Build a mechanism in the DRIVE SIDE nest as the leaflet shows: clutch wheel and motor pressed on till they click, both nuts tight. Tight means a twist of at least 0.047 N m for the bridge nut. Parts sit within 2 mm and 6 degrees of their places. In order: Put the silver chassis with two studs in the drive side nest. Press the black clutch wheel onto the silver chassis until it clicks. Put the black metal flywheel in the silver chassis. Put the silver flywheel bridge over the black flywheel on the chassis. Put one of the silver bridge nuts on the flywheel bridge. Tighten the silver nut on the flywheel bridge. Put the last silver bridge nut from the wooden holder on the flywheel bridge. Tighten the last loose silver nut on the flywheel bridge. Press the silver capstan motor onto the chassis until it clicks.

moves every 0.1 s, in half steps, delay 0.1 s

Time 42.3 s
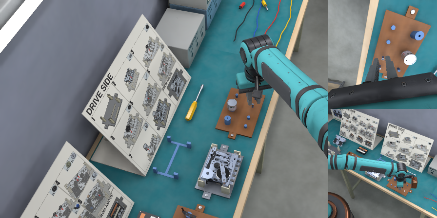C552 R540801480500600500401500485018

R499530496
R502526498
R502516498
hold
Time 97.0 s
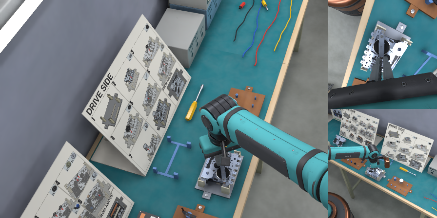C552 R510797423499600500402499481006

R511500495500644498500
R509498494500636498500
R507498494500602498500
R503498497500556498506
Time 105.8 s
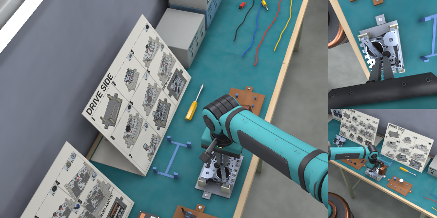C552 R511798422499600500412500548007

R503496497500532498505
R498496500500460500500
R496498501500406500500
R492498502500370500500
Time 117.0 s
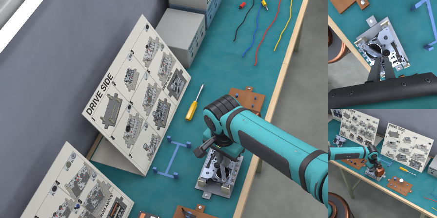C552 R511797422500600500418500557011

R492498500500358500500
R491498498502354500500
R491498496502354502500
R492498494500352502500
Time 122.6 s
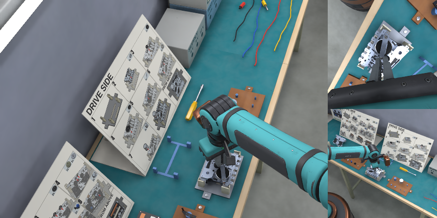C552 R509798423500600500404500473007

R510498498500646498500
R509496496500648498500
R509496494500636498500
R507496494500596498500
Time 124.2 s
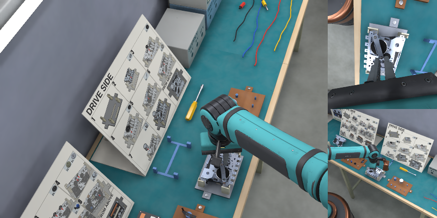C552 R510798423500600500401500487012

R494498493500366502500
R497498495500398500500
R499498496500444500495
R502496500500512500500
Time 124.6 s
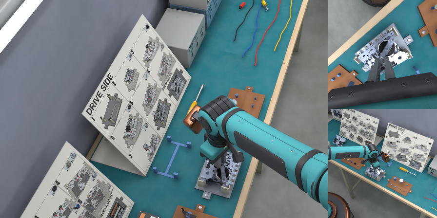C552 R509798422500600500433500426010

R504498501500576500500
R507496503500620500500
R509496502500638500497
R510496500500644500500
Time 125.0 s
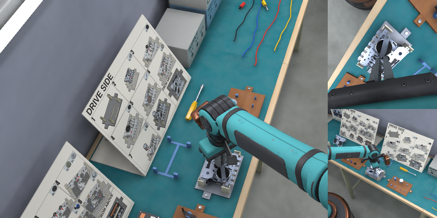C552 R509798422500600500409500458007

R510498498500646500500
R509498496500644500500
R509498496500638498500
R507496496500608498500
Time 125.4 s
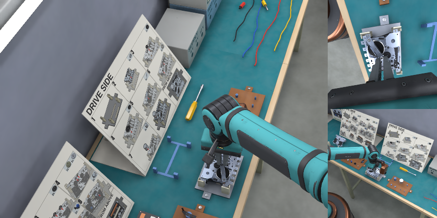C552 R511798422499600500407500538007

R505496497500566498505
R502496498500502500500
R496498501500436500500
R494498501500388500500
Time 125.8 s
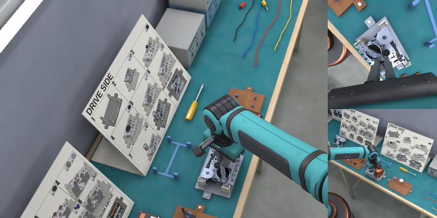C552 R511797422500600500424500565012

R492498502502364500500
R492498500502356500500
R491498498500354502500
R491498496500356500500
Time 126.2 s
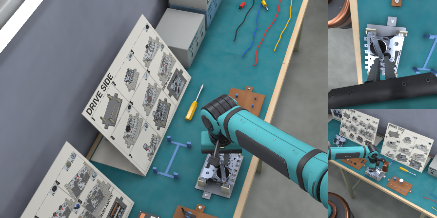C552 R510797423500600500400500495012

R492498494500360502500
R494498493500384502500
R497498495500424502500
R500498498500484500494
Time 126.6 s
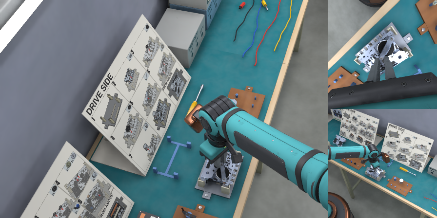C552 R509798422500600500430500429012

R504496501500552500500
R507496503500604500500
R509496502500634500500
R511498502500644500500
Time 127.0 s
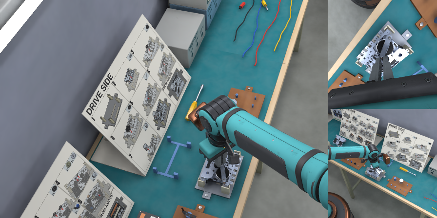C552 R509798422500600500409500460007

R510498500500646500500
R510498498500644500500
R509496496500640498500
R509496494500622498500
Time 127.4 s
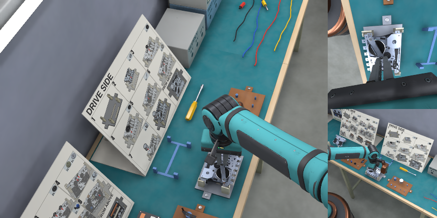C552 R511798423499600500405499530007

R505496495500584498500
R502496498500530500505
R498498500500460500500
R494498501500404500500
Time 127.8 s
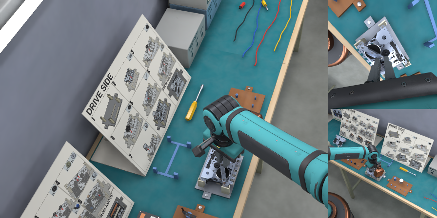C552 R511797422500600500426500567012

R492498502500370500500
R492498500500358500500
R491498498500354500500
R493498495500354502500
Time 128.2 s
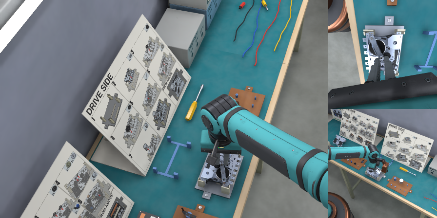C552 R510798423500600500400500503012

R492498494500354502500
R494498493500368502500
R497498495500410502500
R500498498500452500500
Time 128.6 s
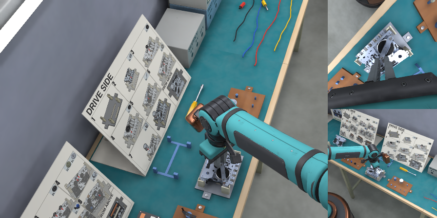C552 R509798422500600500428500431012

hold
R500496500500496500500
hold
R502498498500502500495
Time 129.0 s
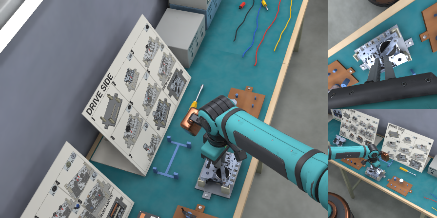C552 R508798422500600500438500422012

R502498500500534500500
R504498501500578500500
R507498503500618500500
R509498502500638500500
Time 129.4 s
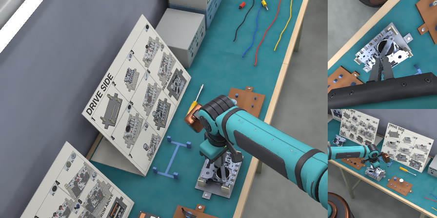C552 R509797422500600500421500439007

R510498500500644500500
R512498497500644500500
R511498495500642498500
R509498496500638498500
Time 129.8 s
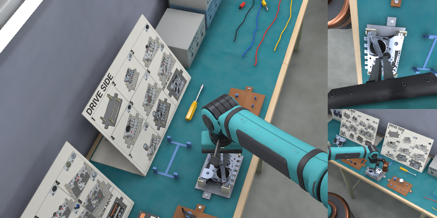C552 R510797423499600500401499516007

R507498494500612498500
R505498497502572498500
R502498498502510500505
R496498501500442500500
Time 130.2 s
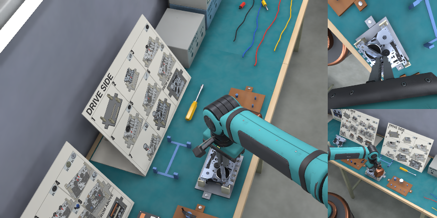C552 R511798422500600500426500568013

R494498501500392500500
R492498502500364500500
R492498500500356500500
R491496498500354500500
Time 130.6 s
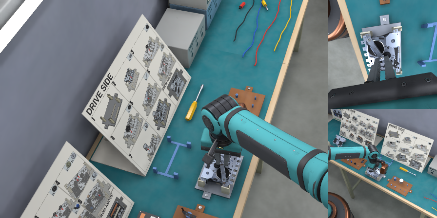C552 R510798423500600500402500517012

R491496496500354502500
R492498494500352502500
R494498493500378502500
R497498495500422500500
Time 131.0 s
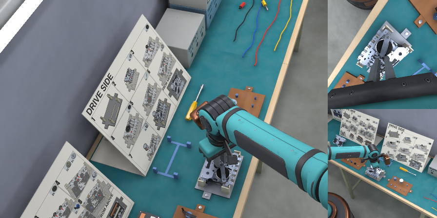C552 R509798422500600500421500439012

hold
hold
hold
hold
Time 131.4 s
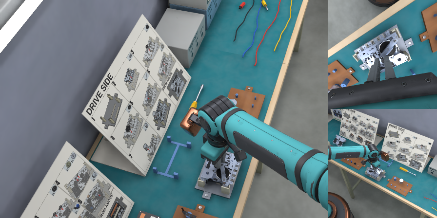C552 R508797422500600500438500422012

R504498499500548502494
R506498501500594500500
R509498502500630500500
R511498502500642500500
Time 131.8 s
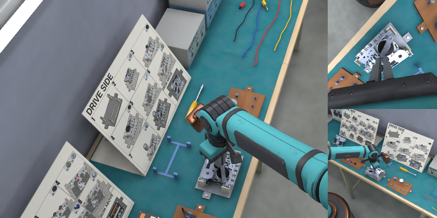C552 R509798422500600500417500444007

R510498500500644500500
R510498498500646498500
R509498496500642498500
R509498494500634498500
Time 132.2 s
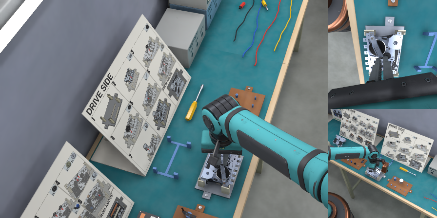C552 R511798422499600500405500532007

R507498494500600498500
R503498495500558498505
R500498498500494498500
R496496501500436500500
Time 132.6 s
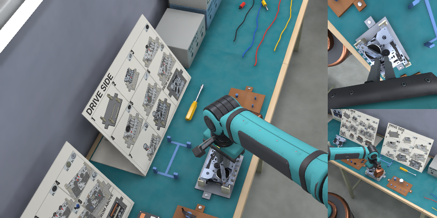C552 R511798422500600500426500567012

R494496501500396500500
R494498501500380500500
R494498499500376500500
R493498497500376502500
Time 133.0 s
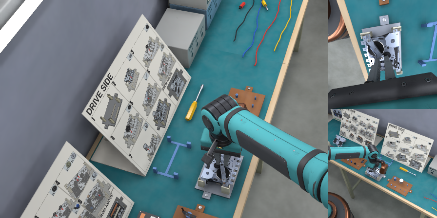C552 R510798422501600500401501512012

R495498497500406502500
R497498497500444502500
R500498498
hold
